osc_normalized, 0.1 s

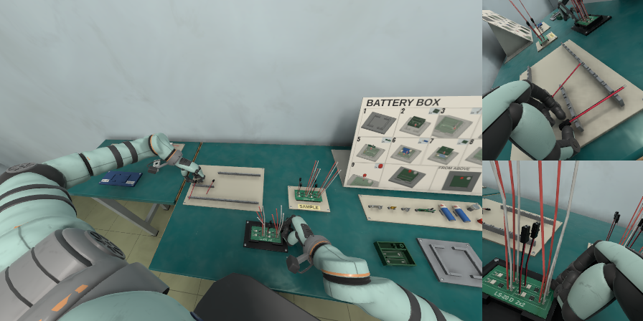R 342 53 25, -9 54 -84, 96 28 8, 0, tips 18 37 68, 14 42 105, 5 37 63. L 375 410 10, -17 -15 -97, -42 90 -7, 5, tips 15 -27 91, 15 -52 92, 5 -37 62. Base. Head 29 39. Camera 162 42 532, 55 37 -75, 47 -88 -9

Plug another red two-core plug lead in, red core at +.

[0.000, 0.000, 0.000, 0.000, 0.000, 0.000, 1.00, 0.000, 0.000, 0.000, 0.000, 0.000, 0.000, 0.000, 0.000, 0.000, 0.000, 0.000, 0.000, 0.000, 0.000, 0.000, 0.91, 0.000, -0.015, 0.000, 0.000, 0.016, 0.000, 0.000, 0.000, 0.000, 0.000, 0.000, 0.000, 0.000, 0.000]
